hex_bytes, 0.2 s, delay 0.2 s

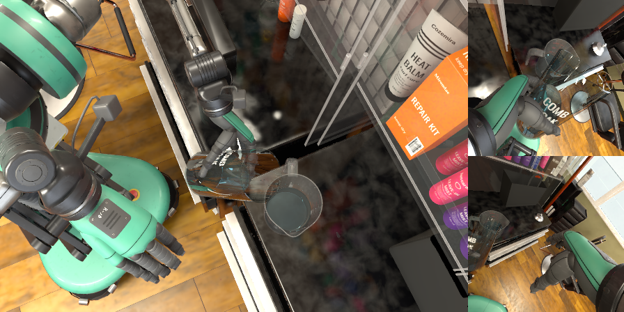R -126 644 85, 0 100 0, 81 0 -59, 96, tips 15 -12 123, 21 106 124, 4 106 125, -13 107 122, -28 104 102. L -9 872 229, -28 51 -81, -81 -58 -9, 94, tips 13 9 123, 20 -100 125, 4 -98 125, -13 -98 121, -28 -92 108. Camera 1030, 1 96 29, 100 -1 0

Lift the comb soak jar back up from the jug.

80080080080080080000080080080080080080080080080080080080080080080083D7616DA8D98318432E2800800800800800800800800800800800800800800800
